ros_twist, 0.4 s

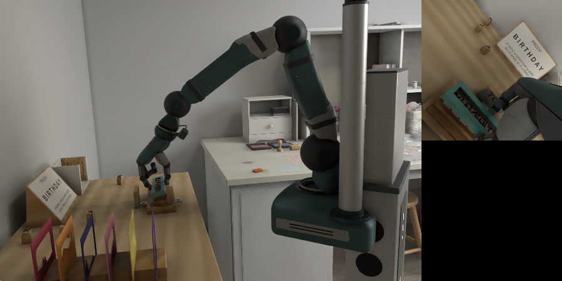R 459 253 879, -8 -20 -98, 73 65 -19, 20, tips 16 23 124, 16 69 126, 7 45 63. Base. Camera -243 1054 1204, 53 -83 -19, -85 -53 -4

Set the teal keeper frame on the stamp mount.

twist: {linear: {x: -0.010, y: -0.008, z: -0.002}, angular: {x: 0.11, y: -0.19, z: 0.00}}
gripper: {position: 0.004}
thumb: {thumb_x: 0.000, thumb_y: 0.000, thumb_z: 0.000}
index: {index_x: 0.000, index_y: 0.000, index_z: 0.000}
middle: {middle_x: 0.000, middle_y: 0.000, middle_z: 0.000}
cmd_vel: {linear: {x: 0.000, y: 0.000}, angular: {z: 0.000}}
